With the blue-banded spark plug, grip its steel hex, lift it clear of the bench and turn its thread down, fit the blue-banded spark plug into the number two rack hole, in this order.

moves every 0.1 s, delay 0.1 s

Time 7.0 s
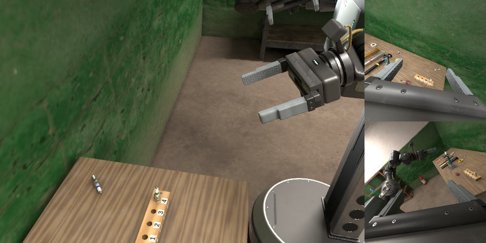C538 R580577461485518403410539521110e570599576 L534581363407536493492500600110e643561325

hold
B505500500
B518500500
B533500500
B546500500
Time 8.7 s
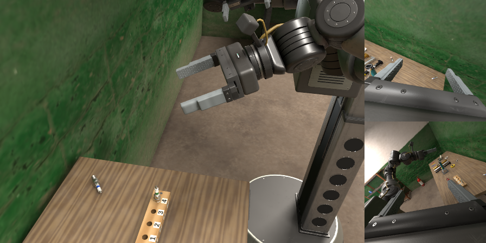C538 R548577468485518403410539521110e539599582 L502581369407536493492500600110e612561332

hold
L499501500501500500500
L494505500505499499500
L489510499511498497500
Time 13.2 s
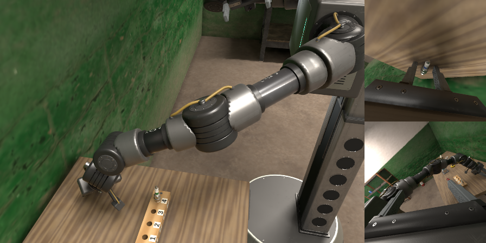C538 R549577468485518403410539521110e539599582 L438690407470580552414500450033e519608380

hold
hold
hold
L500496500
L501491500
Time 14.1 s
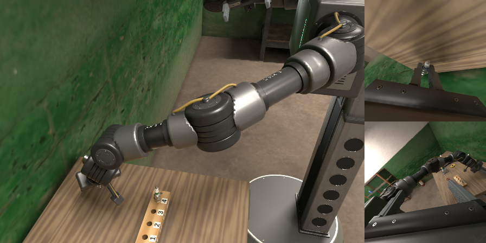C538 R549577468485518403410539521110e539599582 L438682407469580552414500449017e520604376

L502478499
L501489499
hold
hold
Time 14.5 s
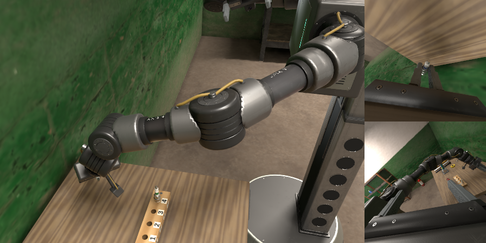C538 R549577468485518403410539521110e539599582 L439675406470580552414500450017e521599372

hold
L502497499498503503500
L503495497496505506500
L506492495494507509500
L508491493492508510500
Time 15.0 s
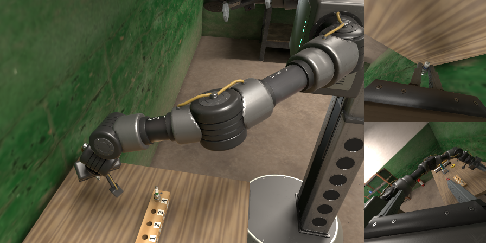C538 R549577468485518403410539521110e539599582 L439674406468580551412495453017e523598370

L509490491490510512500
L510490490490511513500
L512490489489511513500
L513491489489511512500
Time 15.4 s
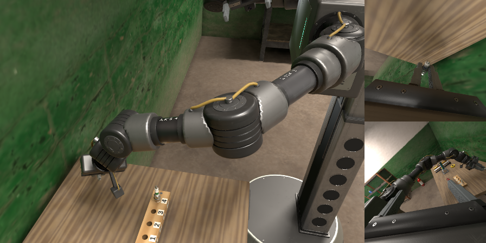C538 R549577468485518403410539521110e539599582 L443671403462581545409476466017e529595361

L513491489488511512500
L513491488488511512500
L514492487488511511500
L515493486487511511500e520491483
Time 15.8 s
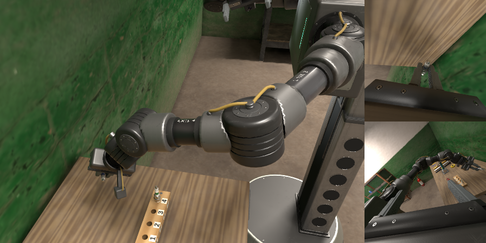C538 R549577468485518403410539521110e539599582 L448667398454580539411456486017e536592353

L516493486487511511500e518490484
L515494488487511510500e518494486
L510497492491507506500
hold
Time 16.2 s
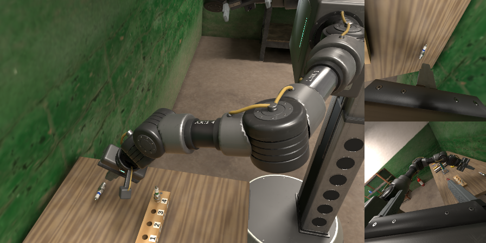C538 R549577468485518403410539521110e539599582 L454664392448579532418443508000e544589346

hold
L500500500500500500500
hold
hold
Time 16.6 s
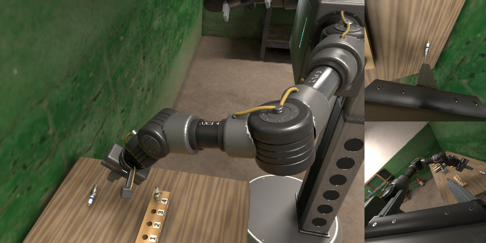C538 R549577468485518403410539521110e539599582 L455665392447579530420442512000e545589346

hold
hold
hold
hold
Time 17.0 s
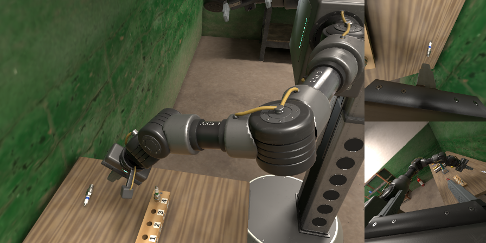C538 R549577468485518403410539521110e539599582 L455664392447579530420442512000e545589345

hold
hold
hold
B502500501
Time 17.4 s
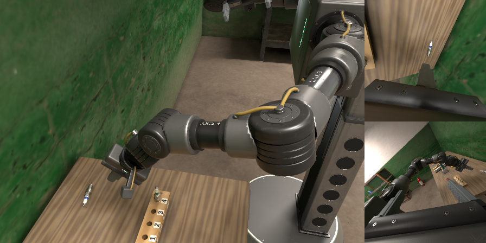C538 R549577468485518403410539521110e539599582 L455664392447579530420442512000e545589345

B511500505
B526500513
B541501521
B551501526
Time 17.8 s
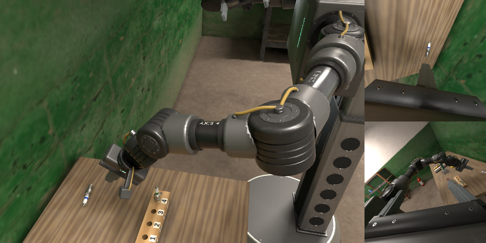C538 R546577468486518403410538520110e533599582 L453663390446579529420441511000e543589345

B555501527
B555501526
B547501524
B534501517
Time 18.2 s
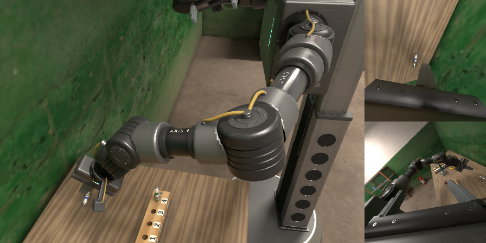C538 R523577465494518402409539513110e503599578 L437665380444579525419442504000e531589343

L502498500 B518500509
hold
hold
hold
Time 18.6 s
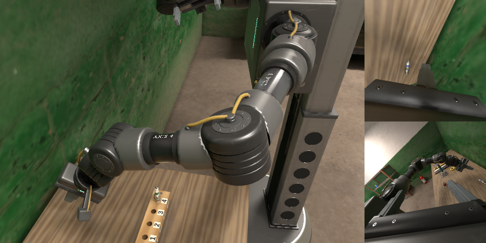C538 R514578463497518402408539510110e491599575 L431665375444579523419442502000e527589341

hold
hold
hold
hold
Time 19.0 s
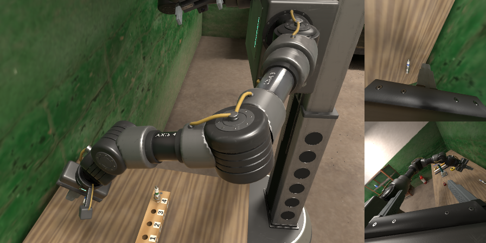C538 R515577463497518402408539510110e491599575 L431665376444579523419442502000e527589341

L501499501
L500501503502501497500
L500504506504502493500
L500506511506502490500
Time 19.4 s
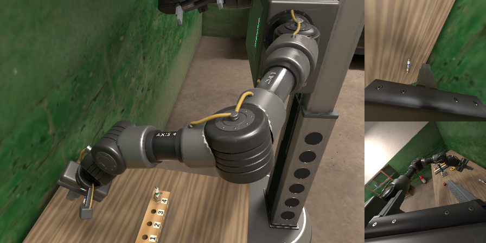C538 R515577463497518402408539510110e491599575 L432665376445580524418443502000e526589342

L500508514507503488500
L500510515508503486500
L500513516508504484514
L500515517509504483500
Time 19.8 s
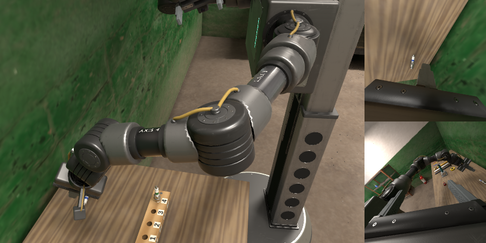C538 R515577463497518402408539510110e491599575 L432668381459585534410456500000e519589346

L500515517509504483530
L501515516509503483500
L502514514509503484516
L502513512508503485500
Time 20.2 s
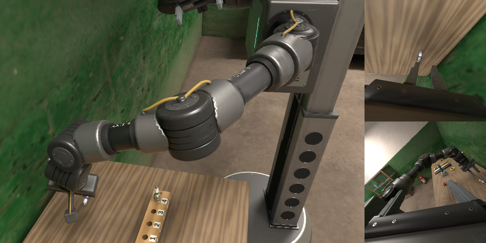C538 R515577463497518402408539510110e491599575 L432674387481587546402478501030e505591358

L502511510507503487500
L502508507506503490500
L501505504504502493500
L501502502502501496500
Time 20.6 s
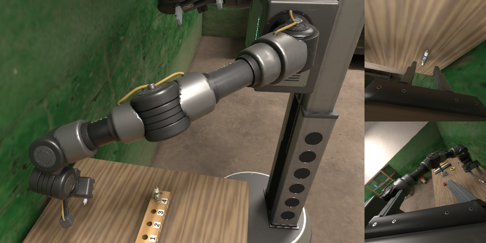C538 R515577463497518402408539510110e491599575 L433678391499583556400496504043e492595374

hold
hold
hold
hold
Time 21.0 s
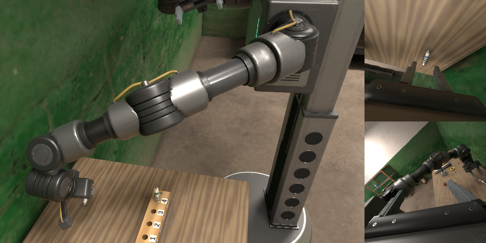C538 R515577463497518402408539510110e491599575 L433679392502582557400500504043e490597379

L499509504
L499517508
L500522510
L500519508
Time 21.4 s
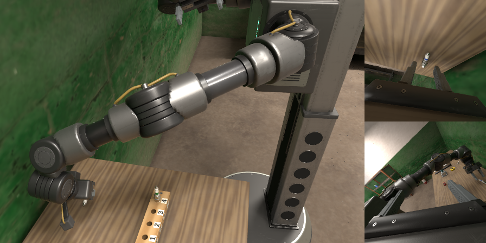C538 R515577463497518402408539510110e491599575 L433683394502582557400500504043e489599380

L500516507
L500512505500500500500
L500508503
L500505502
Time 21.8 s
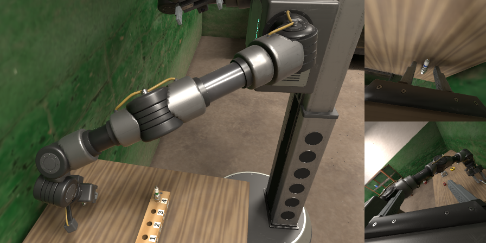C538 R515577463497518402408539510110e491599575 L433689396503582557400500505043e489604383

hold
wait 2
L500500500500500500460
L500500500500500500460
L500500501500500500460
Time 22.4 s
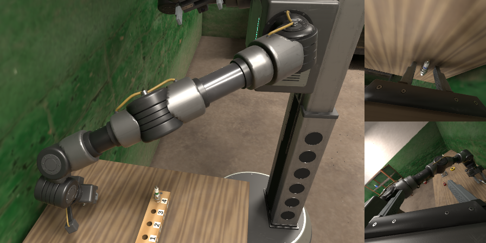C538 R515577463497518402408539510110e491599575 L433690397503582557400500504043e489605384

L500499501500500500463
hold
hold
L501497500
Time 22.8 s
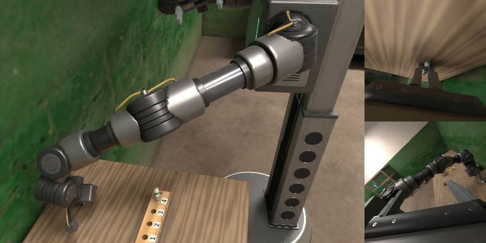C538 R515577463497518402408539510110e491599575 L432690397503582557400500504015e489605384

L501491499
L502482499
L503473498
L503470498
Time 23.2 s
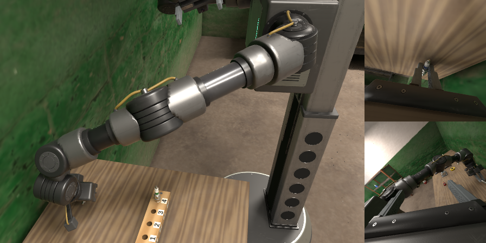C538 R515577463497518402408539510110e491599575 L433687397502582557400500504015e489602381

L503470498
L503478500
L502488500
hold
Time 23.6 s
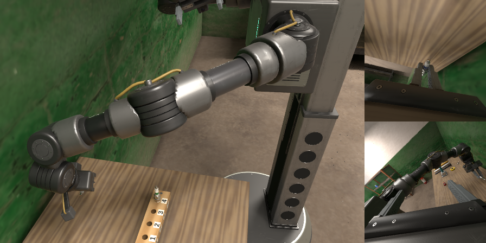C538 R515577463497518402408539510110e491599575 L434676396502582557400500504015e491594375

hold
hold
L501498499500503503500
L504495498500505507500
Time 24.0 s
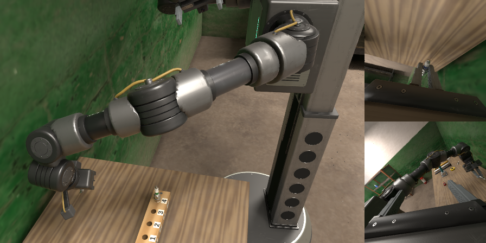C538 R515577463497518402408539510110e491599575 L434675396503582557400500504015e492593375

L506493496500507511500
L508491495500509513500
L510490494500511515500
L512489493499512516500
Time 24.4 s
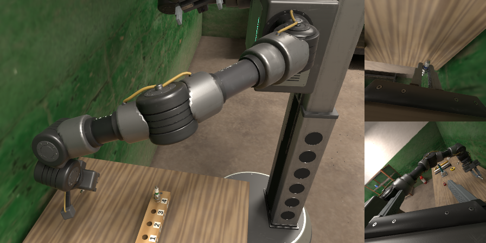C538 R515577463497518402408539510110e491599575 L436673395497582557402487514015e498592366

L513490493499512517500
L514490492498512517500
L515491491498511517500
L515491491497511516500
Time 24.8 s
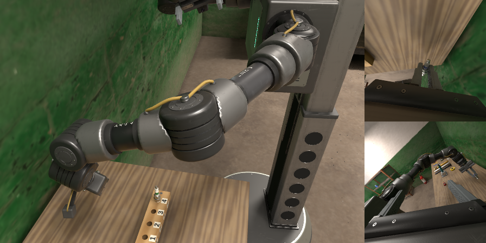C538 R515577463497518402408539510110e491599575 L441669392488582556411466530015e510589353

L516492491497512516500
L516492491497512516500
L517494491496511516500
L518494490495511517500
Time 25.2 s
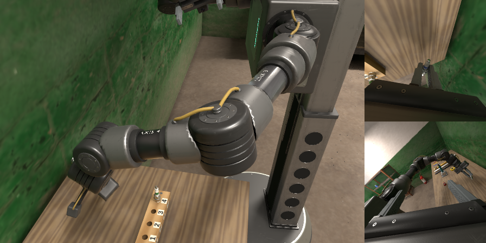C538 R515577463497518402408539510110e491599575 L447666388478580556427449545015e522588344

L518494490495511517500
L518495490495511516500
L518496490494511516500
L518497490493511516500
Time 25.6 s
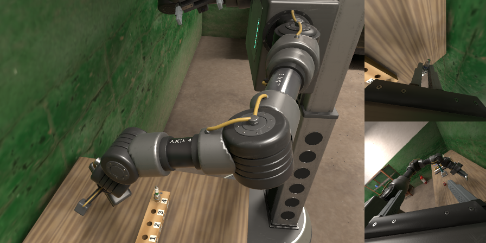C538 R515577463497518402408539510110e491599575 L454664384468578554448438559015e535588337

L518497490493511516500
L519498490493511516500
L518499490492511515500
L517500491491510515500
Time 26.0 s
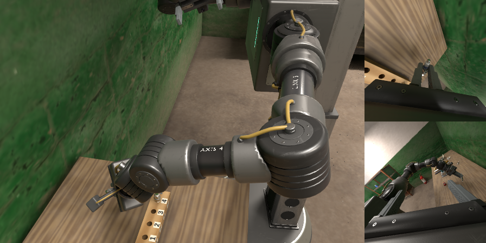C538 R515577463497518402408539510110e491599575 L461663380459575552472436572015e548588333

L517500491491510515500
L517501491491510515500
L516502491491510515500
L516503492490509515500
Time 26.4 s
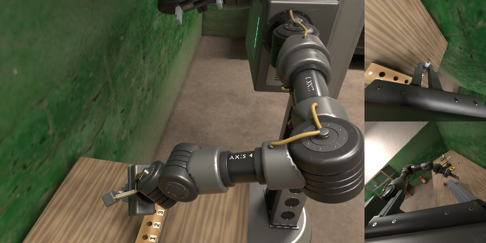C538 R515577463497518402408539510110e491599575 L468663376451572549496442582015e559587331

L515504492490509515500
L514505493489509515500
L513506494489509515500e520502500
L513507494488509515500
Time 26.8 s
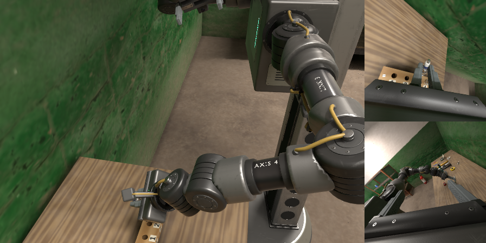C538 R515577463497518402408539510110e491599575 L474665373442568546518456588015e568587330

L511508494488509514500
L510509495488508514500
L508509497488507513500
L507509497489506512500
